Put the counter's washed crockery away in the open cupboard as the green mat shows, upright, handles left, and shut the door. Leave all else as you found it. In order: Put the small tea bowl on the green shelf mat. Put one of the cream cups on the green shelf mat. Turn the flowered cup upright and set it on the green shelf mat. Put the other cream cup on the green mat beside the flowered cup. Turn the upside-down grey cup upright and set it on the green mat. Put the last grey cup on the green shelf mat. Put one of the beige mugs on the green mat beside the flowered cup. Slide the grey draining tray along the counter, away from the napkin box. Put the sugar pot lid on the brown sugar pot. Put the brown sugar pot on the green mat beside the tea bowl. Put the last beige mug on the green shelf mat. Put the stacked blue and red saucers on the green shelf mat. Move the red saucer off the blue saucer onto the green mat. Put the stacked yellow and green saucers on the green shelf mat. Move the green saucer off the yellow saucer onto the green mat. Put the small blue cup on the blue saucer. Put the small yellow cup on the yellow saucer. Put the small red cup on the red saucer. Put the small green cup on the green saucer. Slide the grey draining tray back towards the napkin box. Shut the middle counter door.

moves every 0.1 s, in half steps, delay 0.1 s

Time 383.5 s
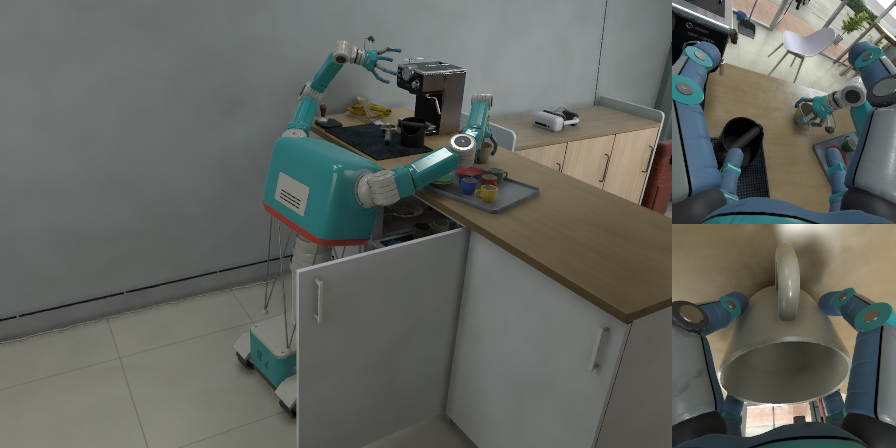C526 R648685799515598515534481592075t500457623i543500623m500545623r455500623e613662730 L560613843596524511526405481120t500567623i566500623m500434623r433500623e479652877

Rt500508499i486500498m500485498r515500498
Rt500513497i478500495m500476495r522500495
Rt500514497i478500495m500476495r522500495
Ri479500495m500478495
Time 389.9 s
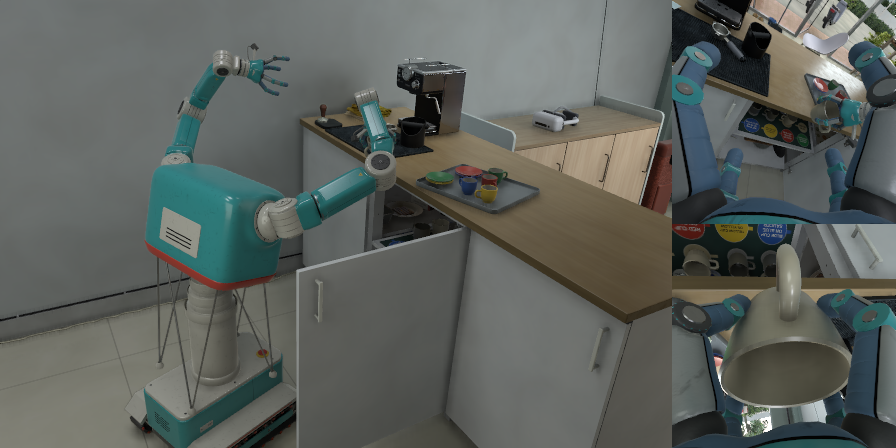C526 R543664747528585544508452587071t500459623i541500623m500543623r458500623e538657662 L454613780592524531529405487120t500567623i566500623m500434623r433500623e368652796

R490528519500498506500i479502495m501478496r520503496e503534520
R485538524502498507500i479502495m501478496r520503496e503544525
R482550530502498507500i479503495m501478496r520503496e500552528
R481562534502498510500i479503495m501478496r520503496e499566535
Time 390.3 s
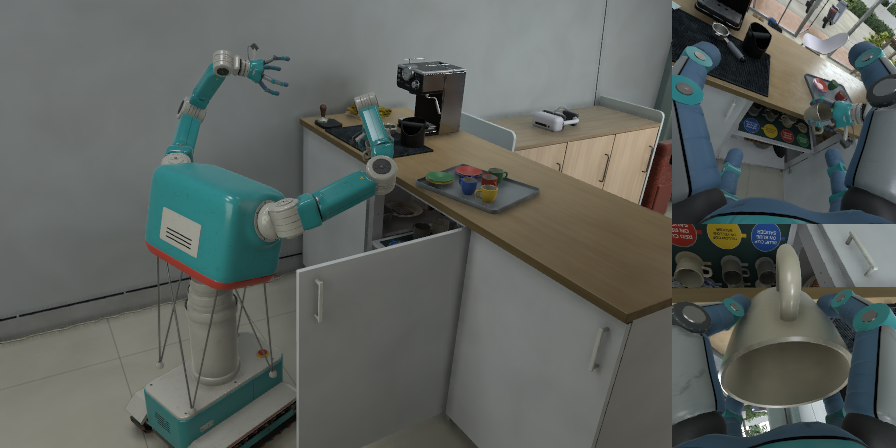C526 R541670751525586545508452587071t500459623i541500623m500543623r458500623e538663666 L454613780592524531529405487120t500567623i566500623m500434623r433500623e368652796

R477572536503498511500i479503495m501478496r520503496e496582538
R474582536503500514500i479503495m501478496r520503496e492592537
R475590532503506517500i479503495m501478496r520503496e485604536
R481596526505512518500i479503495m501478496r520503496e478614531
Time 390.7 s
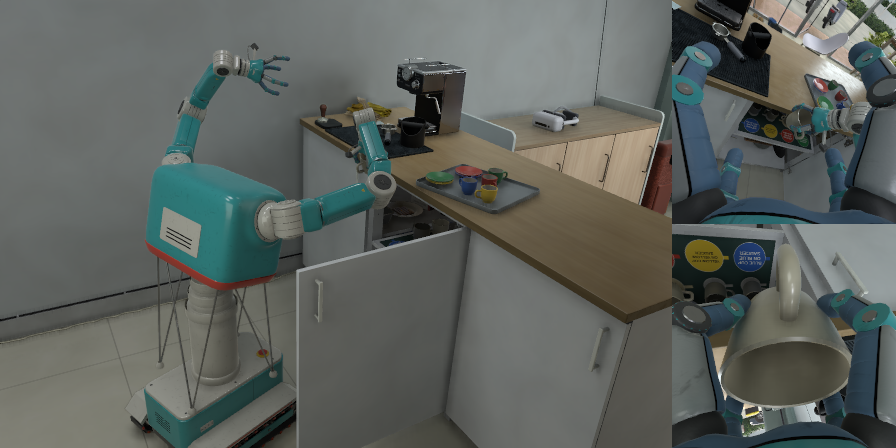C526 R536689760516587546513452587071t500459623i541500623m500543623r458500623e537685676 L455613780592524531529405487120t500567623i566500623m500434623r433500623e368652796

R489600514505520518500i479503495m501478496r520503496e472622523
R501602501506528520500i479503495m501478495r520503496e466626512
R517598486506536520500i479503495m501478495r520503496e462624496
R531596468507544518500i479503495m501478496r520503496e459622482
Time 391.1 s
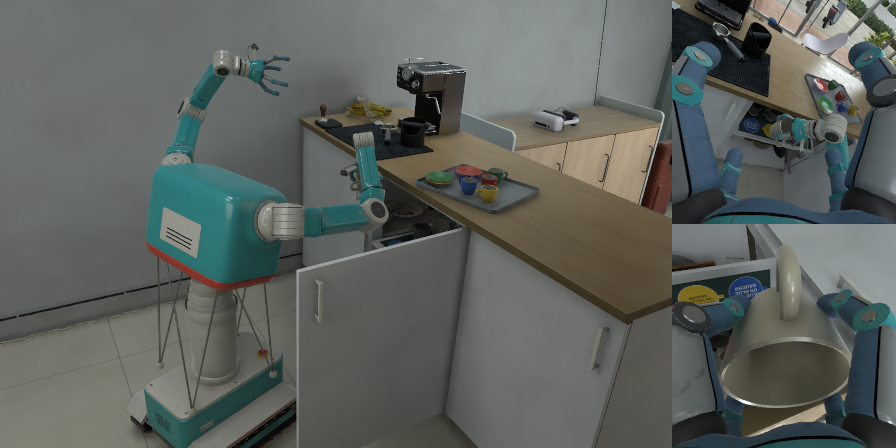C526 R535709762511587547531452582071t500459623i541500623m500543623r458500623e532705679 L455613780592524531529405487120t500567623i566500623m500434623r433500623e368653796

R539594454509548517500i479503495m501478496r520503496e457618470
R544594443510550515500i479503495m501478496r520503496e453614460
R547590431510550513500i479503495m501478496r520503496e450604454
R545588424509548508500i479503495m501478495r520503496e445596450
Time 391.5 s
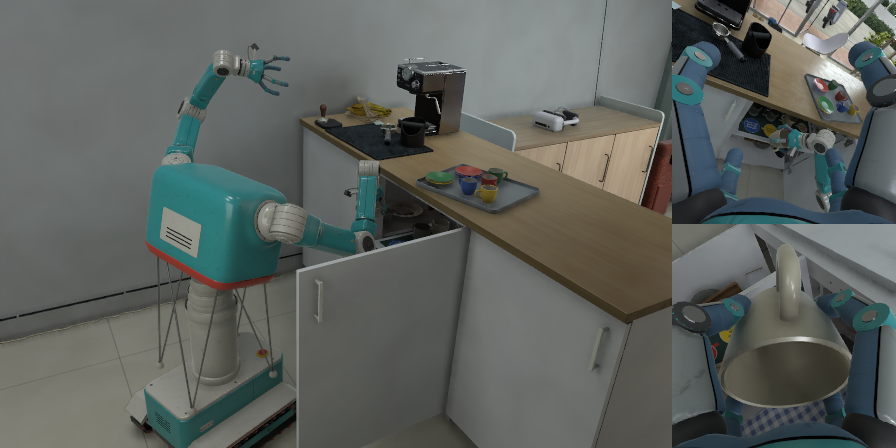C526 R543730753515586549563454562071t500459623i541500623m500543623r458500623e522731673 L455613780592524531529405487120t500567623i566500623m500434623r433500623e368652796

R542586419507546507500i479503495m501478495r520503496e443586447
R537580416509544506500i479503495m501478495r520503496e438576446
R530572417509540506500i479503495m501478496r520503496e438564449
R525566419507536504500i479503495m501478496r520503496e438554452
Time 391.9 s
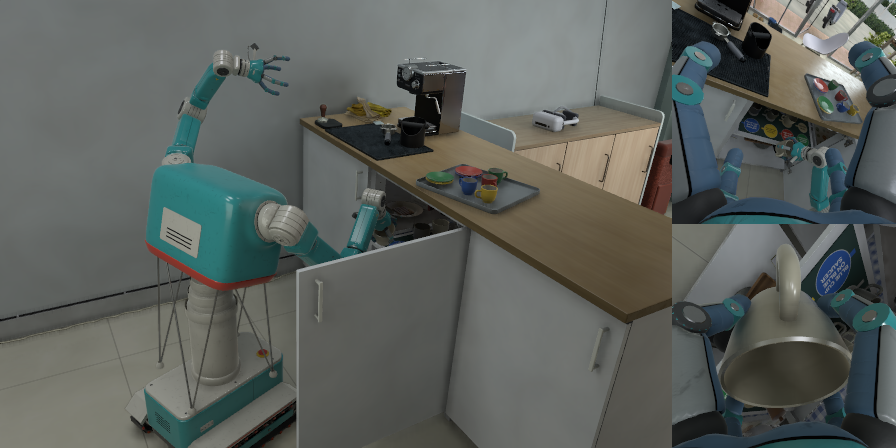C526 R553751734528584547584455530071t500459623i541500623m500543623r458500623e507753659 L455613780592524531529405487120t500567623i566500623m500434623r433500623e368652796

R520560425506532503500i479503495m501478496r520503496e443546456
R513550432507526501500i479503495m501478495r520503496e448536461
R510540440504522501500i479503495m501478495r520503496e454528467
R508530452503518500500i479503495m501478495r520503496e463520475
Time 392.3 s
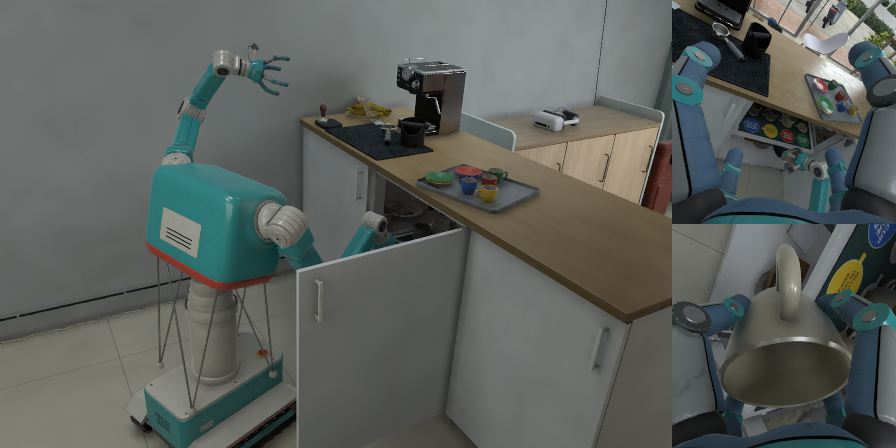C526 R557763720535583544589456510071t500459623i541500623m500543623r458500623e497760653 L455613780592524531529405487120t500567623i566500623m500434623r433500623e368652796

R504522465503514500500i479503495m501478496r520503496e473514482
R501514476501508501500i479503495m501478496r520503496e481510488
R500502489500504500500i479503495m501478495r520503496
R499498496i479503495m501478495r520503496
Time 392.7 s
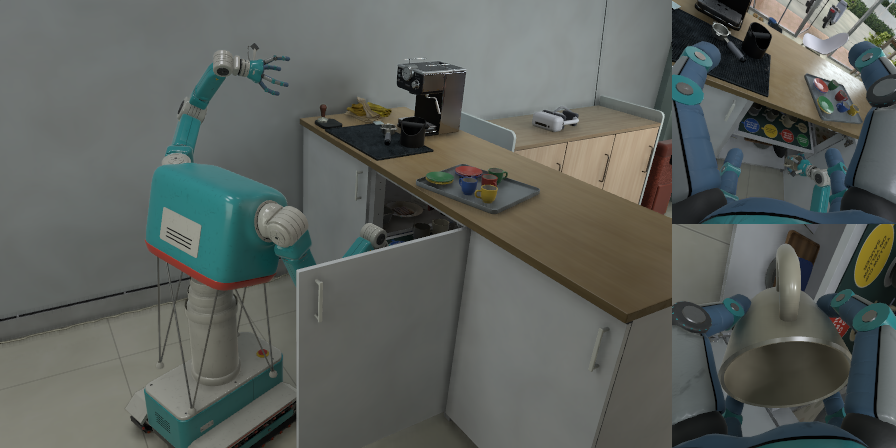C526 R559769711539582541590457500071t500459623i541500623m500543623r458500623e491763648 L455613780592524531529405487120t500567623i566500623m500434623r433500623e368652796

Ri479503495m501478495r520503496
Ri479503495m501478495r520503496
Ri479503495m501478495r520503496
Ri479503495m501478495r520503496 B503500498
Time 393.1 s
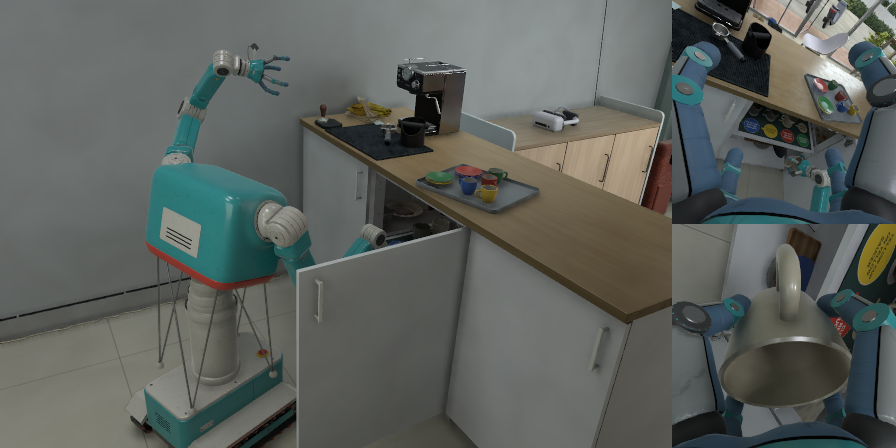C526 R559769711540582541590457499070t500459623i541500623m500543623r458500623e491763648 L455613780592524531529405487120t500567623i566500623m500434623r433500623e368652796

Ri479503495m501478495r520503496 B511500494
Ri479503495m501478495r520503496 B521500487
Ri479503495m501478495r520503496 B531499478
Ri479503495m501478495r520503496 L501498499 B541498468
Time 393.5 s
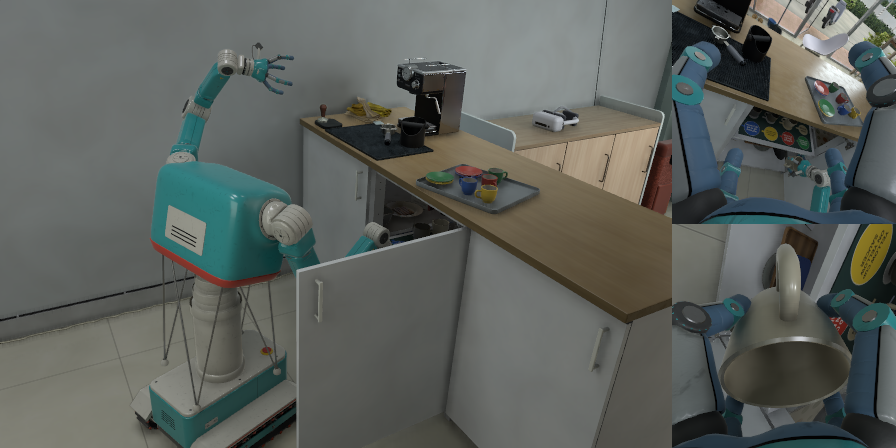C526 R565769714541582540590456497070t500459623i541500623m500543623r458500623e496763653 L462613785593524529529405486120t500567623i566500623m500434623r433500623e376652804

Ri479503495m501478495r520503496 B549497466
Ri479503495m501478495r520503496 B557496465
R501498499i479503495m501478495r520504496 B562495464
Ri479503495m501478495r520504496 B566493467
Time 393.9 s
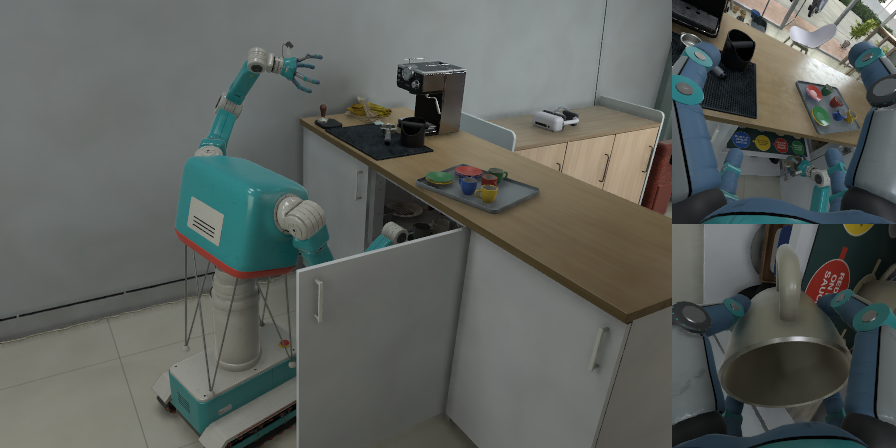C526 R583769713545582536589457488070t500459623i541500623m500543623r458500623e506763658 L488613794595524519527405484120t500567623i566500623m500434623r433500623e399652818

Ri479503495m501478495r520504496 B568493471
Ri479503495m501478495r520504496 B568492476
Ri479503495m501478495r520504496 B566492481
Ri479504495m501478495r520504496 B562491486
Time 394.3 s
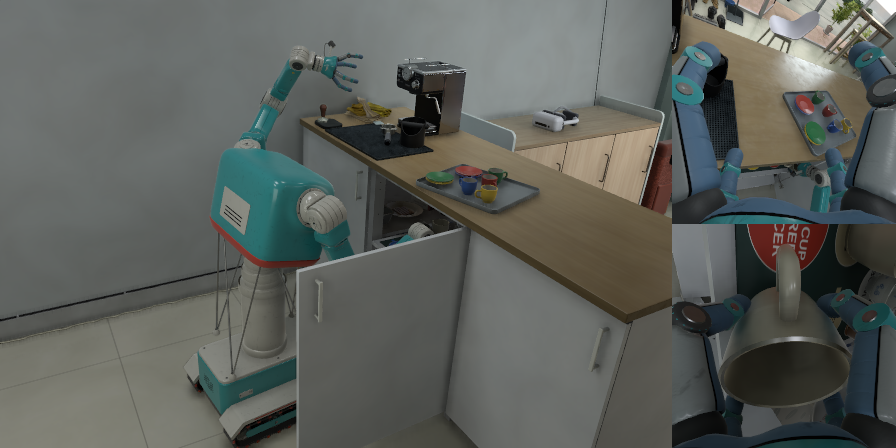C526 R608769709549582529587457476070t500459623i541500623m500543623r458500623e524763665 L525613803597524506525405480120t500567623i566500623m500434623r433500623e441652839

R499496501i479504495m501478495r520504496 B556491490
Ri479504495m501478495r520504496 B550490494
Ri479504495m501478495r520504496 L496496499 B541490499
Ri479504495m501478495r520504496 B531489505
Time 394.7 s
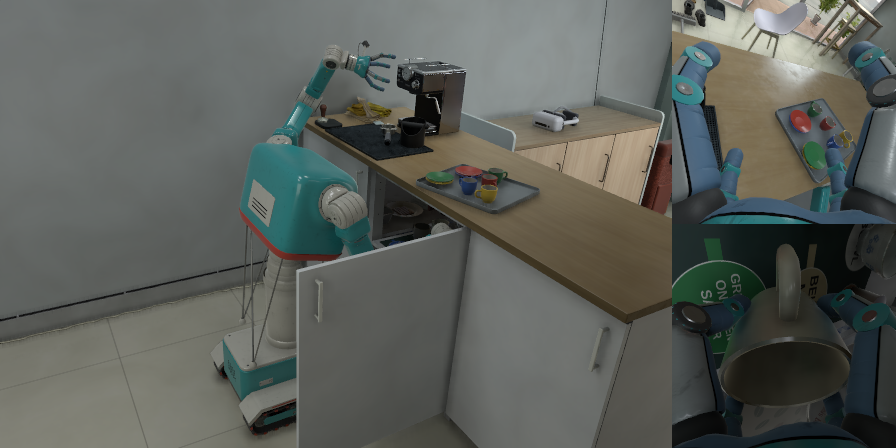C526 R628770707552582524584457468070t500459623i541500623m500543623r458500623e540763671 L555613808597524496523405478120t500567623i566500623m500434623r433500623e476652853

R496494499i479504495m501478495r520504496 B520489511
Ri479504495m501478495r520504496 B510488517
Ri479504495m501478495r520504496
Ri479504495m501478495r520504496
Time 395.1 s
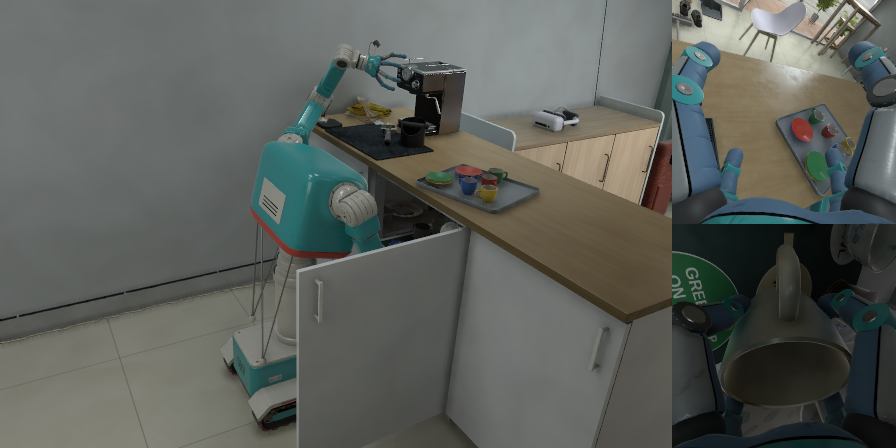C526 R634769711552582524584457468070t500459623i541500623m500543623r458500623e548763675 L561613812597524496523405478120t500567623i566500623m500434623r433500623e486652857

Ri479504495m501478495r520504496
Ri479504495m501478495r520504496
Ri479504495m501478495r520504496
Ri479504495m501478495r520504496
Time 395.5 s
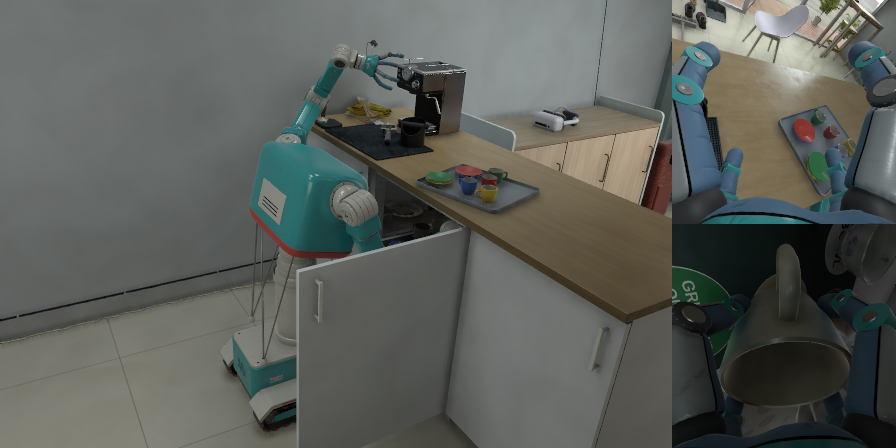C526 R634769712551582525585457469070t500459623i541500623m500543623r458500623e549763676 L560613812597524498523405478120t500567623i566500623m500434623r433500623e484652857

Ri479504495m501478495r520504496
Ri479504495m501478495r520504496
Ri479504495m501478495r520504496
Ri479504495m501478495r520504496 B500500500
